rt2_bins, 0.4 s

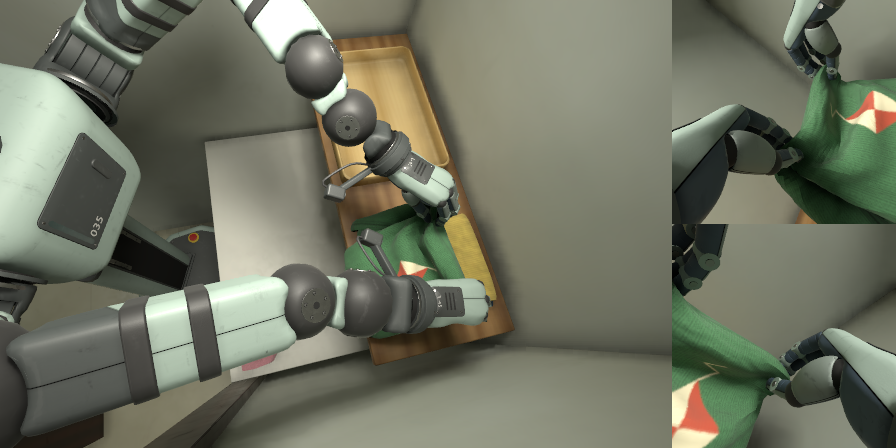R 699 -72 511, 45 7 -89, 88 14 46, 4, tips 12 33 104, 17 50 105, 4 48 106, -11 42 102. L 651 47 509, 44 -15 -89, -83 31 -46, 2, tips 15 -37 104, 17 -52 106, 4 -50 105, -10 -45 102. Base. Camera 482 -149 965, 5 33 -94, 99 14 10

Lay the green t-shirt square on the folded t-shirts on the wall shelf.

0 139 133 117 128 128 128 254 128 128 128 128 128 128 128 128 128 128 128 128 138 133 117 128 128 128 255 128 128 128 128 128 128 128 128 128 128 128 128 128 128 128
